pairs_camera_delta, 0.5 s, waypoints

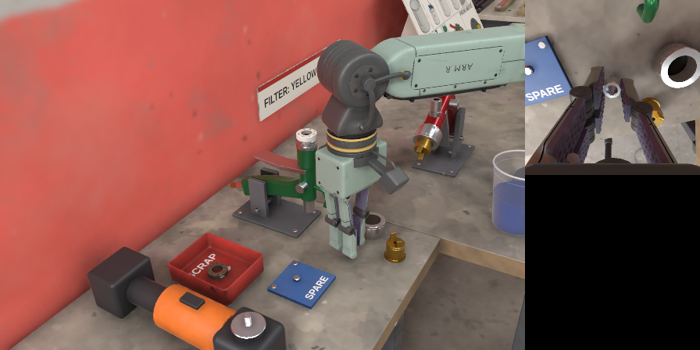R 127 90 744, 8 86 50, 78 -36 51, 17. Camera 498, -8 -86 -50

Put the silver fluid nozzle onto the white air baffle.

position x=-20 y=-137 z=-64 rotation rx=-1.5 ry=-17.3 rz=-9.8 grip=-7
